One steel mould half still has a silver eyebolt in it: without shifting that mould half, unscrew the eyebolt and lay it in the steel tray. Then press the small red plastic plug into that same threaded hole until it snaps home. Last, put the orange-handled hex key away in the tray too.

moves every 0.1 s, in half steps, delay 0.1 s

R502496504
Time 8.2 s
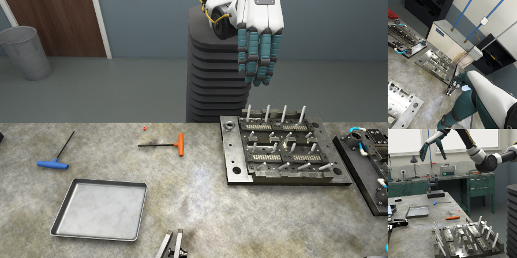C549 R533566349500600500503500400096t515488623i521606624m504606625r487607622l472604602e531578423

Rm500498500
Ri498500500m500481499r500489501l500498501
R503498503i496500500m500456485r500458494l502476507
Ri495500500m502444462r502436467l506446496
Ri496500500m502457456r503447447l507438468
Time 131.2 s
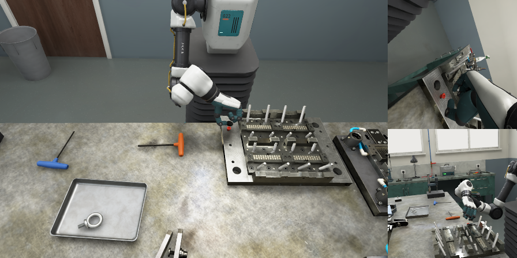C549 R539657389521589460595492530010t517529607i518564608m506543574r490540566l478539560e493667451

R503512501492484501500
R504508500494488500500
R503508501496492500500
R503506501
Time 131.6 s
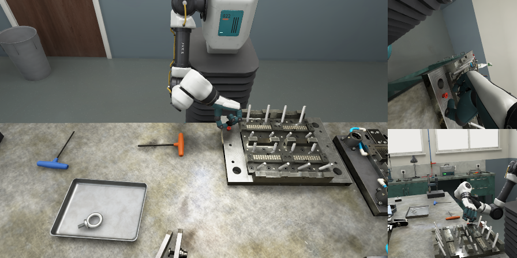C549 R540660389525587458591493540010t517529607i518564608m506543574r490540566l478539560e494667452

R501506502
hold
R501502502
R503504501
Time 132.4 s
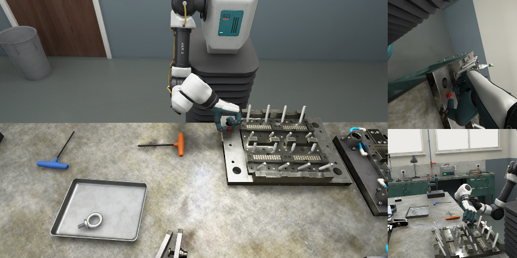C549 R540663389525587458591494540010t517529607i518564608m506543574r490540566l478539560e493668454

hold
hold
R503496501t500505500i500495500
R503494501
hold
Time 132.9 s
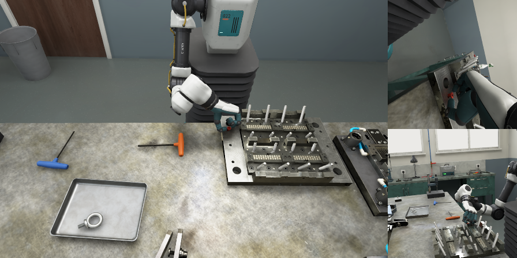C549 R540664389525587458591494540007t517531607i518563608m506543574r490540566l478539560e493668455

Rt500502500i500495500
Ri500495500
Rt500497499i500499499
Rt501499498i501499498m500500499r500500498l500500499
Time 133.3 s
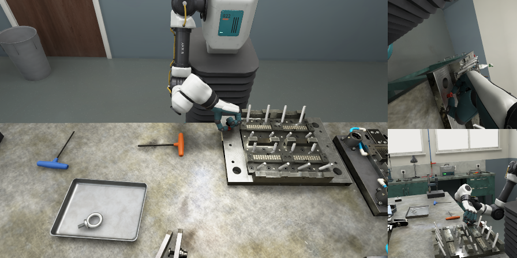C549 R540664389525587458591494540002t517534607i518558609m506543574r490540566l478539560e494668454

Ri500499498m500500497r500500497l500500497
Rt500503499i500497499
R501496502m500500497r500500497
R503494501t500502500m500500497l501501498
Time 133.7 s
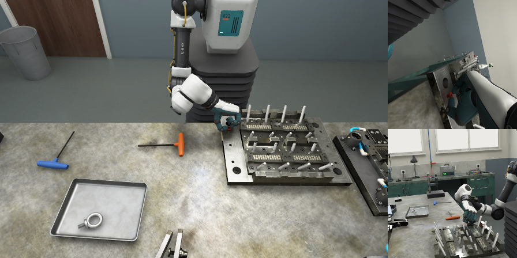C549 R540664388525587458591494540002t518533605i518558607m506543571r490540563l478539557e494668454

R502492499r500501498
R502492499
R500494500
hold
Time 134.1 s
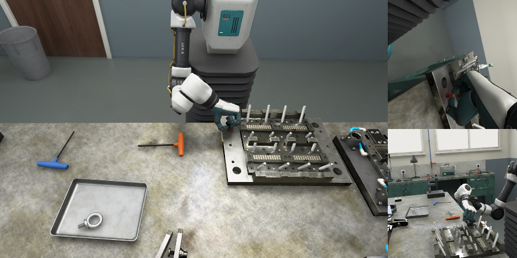C549 R540663388525587458591494540002t518534606i518558608m506543569r490541561l479540555e494668454

hold
hold
R501498502507500501500
R501498502512500502500
R502498499513500501500
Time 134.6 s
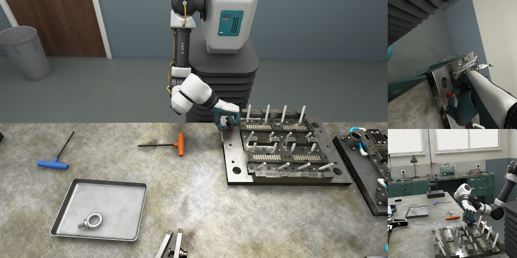C549 R540663388524588460591493540002t518534606i518558608m506543569r490541561l479541555e493668453

R502500499513500499500
hold
hold
hold
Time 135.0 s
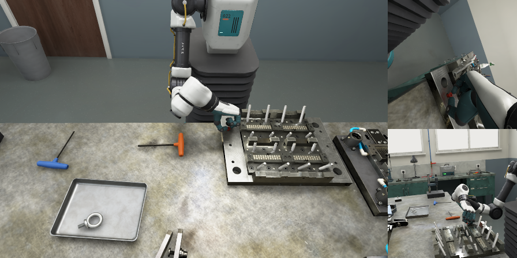C549 R540663388525591466591490540002t518534606i518558608m506543569r490541561l479541555e494666451

R503498503
R503500503
hold
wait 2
R503500501
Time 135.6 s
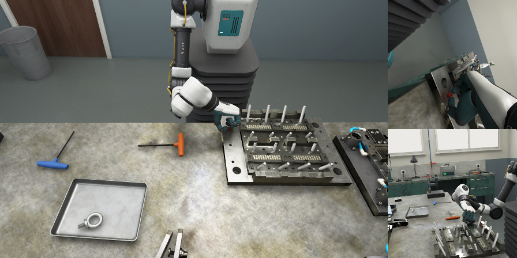C549 R540664388525591466591490540002t518534606i518558608m506543569r490541561l479541555e494666451

hold
hold
hold
hold
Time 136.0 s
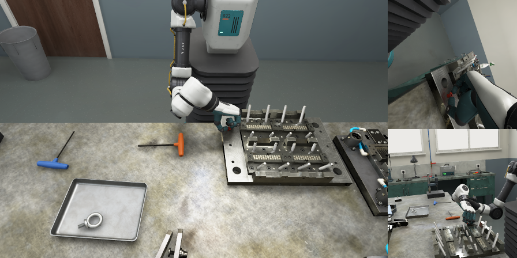C549 R540664388525591466591490540001t518534605i518558608m506543569r490541561l479541555e494666451

R503498503
hold
hold
hold
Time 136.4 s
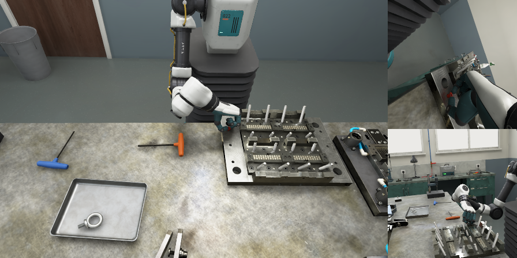C549 R540664388525591466591490540001t518534605i518558608m506543569r490541561l479541555e494667451

hold
hold
R503496503
hold
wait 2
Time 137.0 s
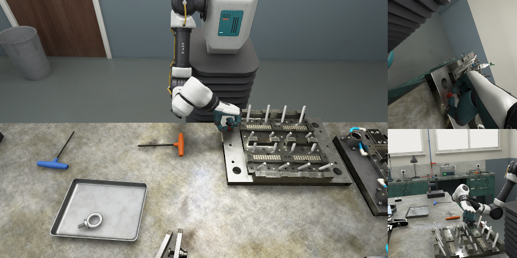C549 R540664388525591466591490540001t518534605i518558608m506543569r490541561l479541555e494667451

hold
hold
Rt500500501i501497498
hold
R503498501
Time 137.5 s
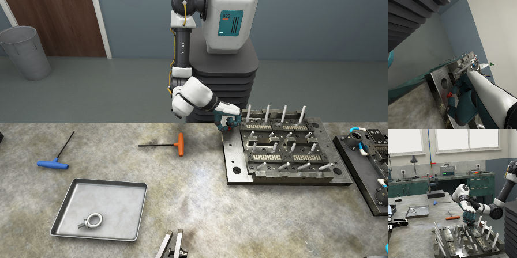C549 R540664388525591466591490540002t518534606i518558608m506543569r490541561l479541555e494667451

hold
hold
hold
hold
hold
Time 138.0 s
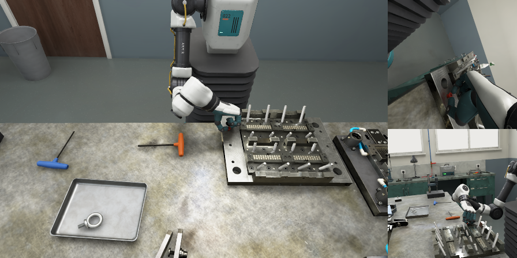C549 R540664388525591466591490540002t518534606i519558607m506543569r490541561l479541555e494667451

R503500501
hold
hold
R503500503
hold
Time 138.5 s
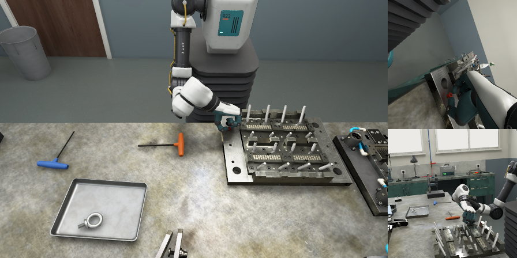C549 R540664388525591466591490540002t518534606i519557607m506543569r490541561l479541555e494667451

hold
R501500502
hold
hold
R501500502502500499500
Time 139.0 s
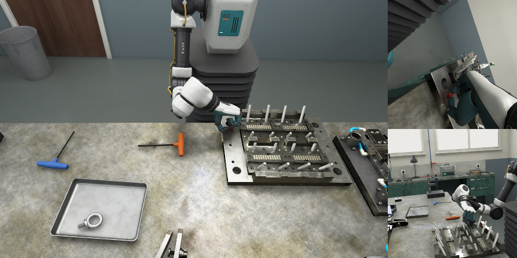C549 R540664388525591466591490540002t517534606i519557607m506543569r490541561l479541555e494667451

R501500502502500495500
R501500502503500492500
R501500502503502492500
R500498500503502492500
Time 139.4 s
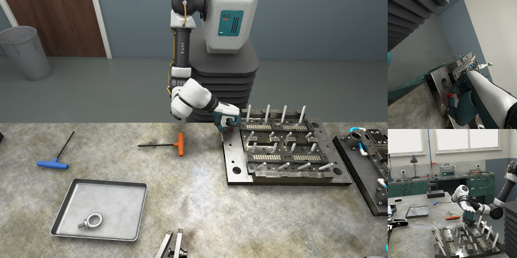C549 R541664388528590467591486540002t517534606i519557607m506543569r490541561l479541555e494667452

R498498501503502492500
hold
R501500502
hold
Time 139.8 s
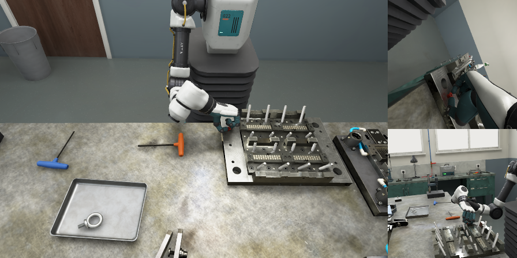C549 R540664388531590469591482538002t517534606i519558607m506543569r490541561l479541555e492667452

hold
R501498502
R503496501
hold
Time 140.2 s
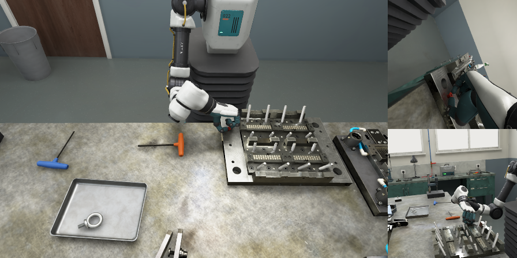C549 R540664388531590469591482538002t517534606i519558607m506543569r490541561l479541555e492667452

Rt501501499i500498499
hold
hold
R501498502
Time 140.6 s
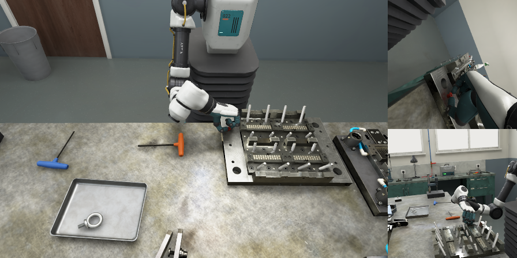C549 R540664388531590469591482538001t518534606i519558607m506543569r490541561l479541555e492667452

R501500502
hold
hold
R501500502
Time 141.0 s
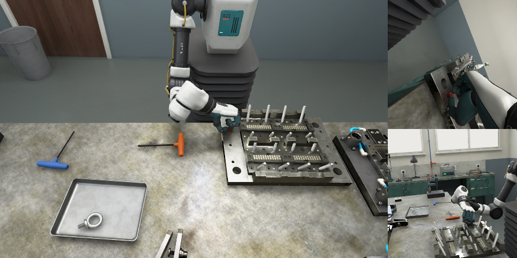C549 R540664388531590469591482538001t518534605i518558607m506543569r490541561l479541555e492667452

hold
hold
hold
hold
R498498501
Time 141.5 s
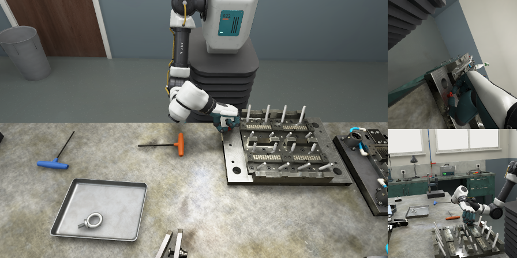C549 R540664388531590469591482538001t518534605i518558607m506543569r490541561l479541555e492667452

hold
hold
hold
hold
R500496500t500500501
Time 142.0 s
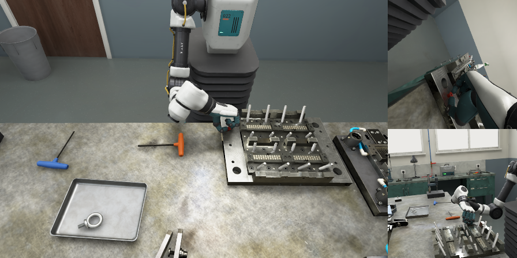C549 R540664388531590469591482538002t518535605i518559608m506543569r490541561l479541555e491667452

hold
hold
hold
R501498502501500497500
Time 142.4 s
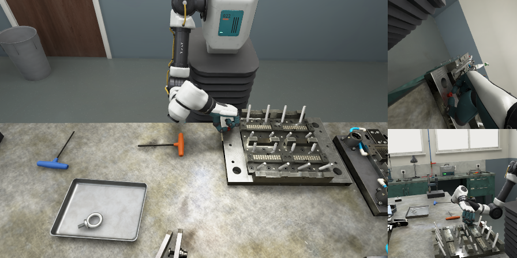C549 R540664388531590469591482538002t518534606i518558608m506543569r490541561l479541555e491667452

hold
R501498502502500495500
hold
R503498501501500497500
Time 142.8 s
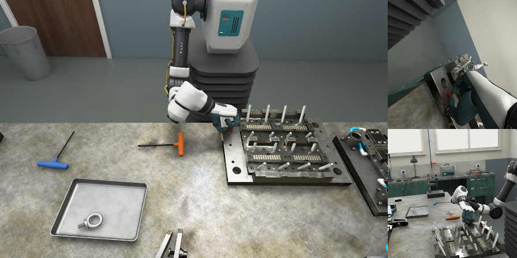C549 R540664388533589470590479538002t518534606i518558608m506543569r490541561l479541555e491667452

hold
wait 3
Rt500501499
R501500502
hold
